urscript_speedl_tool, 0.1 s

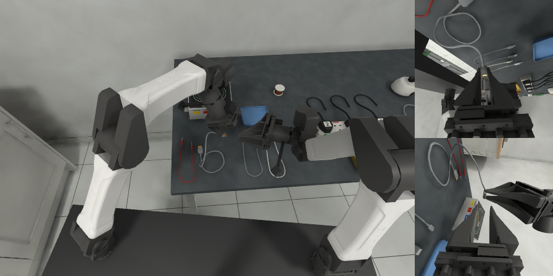R 114 557 367, -91 20 36, -18 -98 7, 24. L 42 561 391, 46 86 -20, 37 2 93, 14. Camera 693, 0 84 55, 100 0 0

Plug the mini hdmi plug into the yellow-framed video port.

speedl(in_tool([0.001, 0.014, 0.006, -0.04, 0.00, -0.02]), a=5) # right
rq_move(172) # right
speedl(in_tool([0.000, 0.000, 0.000, 0.00, 0.00, 0.00]), a=5) # left
rq_move(242) # left
